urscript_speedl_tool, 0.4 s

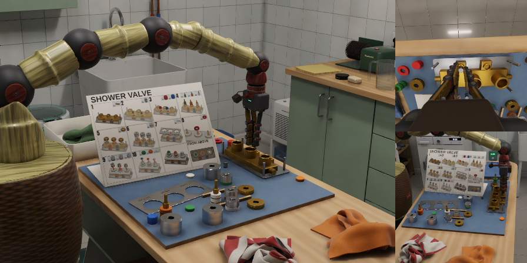R 205 674 1882, 0 100 0, 54 0 -84, 12. Base. Camera 755, 0 32 95, 100 -1 0

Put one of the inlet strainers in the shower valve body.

speedl(in_tool([0.001, 0.000, 0.024, 0.00, 0.00, 0.00]), a=5)
rq_move(255)
set_base([0.000, 0.000, 0.000])
